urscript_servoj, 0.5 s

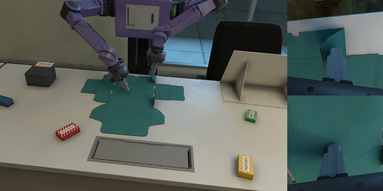R joints 101 29 57 90 -46 -47 56, 534 -37 756, 4 46 -89, 0 89 46, 0. L joints 124 32 49 122 -56 -63 73, 396 93 801, 0 -9 -100, 31 95 -8, 0. Torso joints 633. Base. Camera 1692 118 1483, -84 -5 -55, -8 100 4
servoj([1.7671, 0.5074, 0.9989, 1.5729, -0.8061, -0.8222, 0.9720]) # right
rq_move(255) # right
servoj([2.1632, 0.5667, 0.8509, 2.1275, -0.9695, -1.0978, 1.2708]) # left
rq_move(255) # left
set_torso([0.633])
set_base([0.000, 0.000, 0.0000])

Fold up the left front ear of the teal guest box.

servoj([1.7462, 0.4933, 0.9946, 1.5515, -0.8114, -0.8154, 0.9643]) # right
rq_move(241) # right
servoj([2.0080, 0.4763, 0.8931, 2.0559, -1.0986, -1.0326, 1.0844]) # left
set_torso([0.632])
set_base([0.000, 0.000, -0.0001])
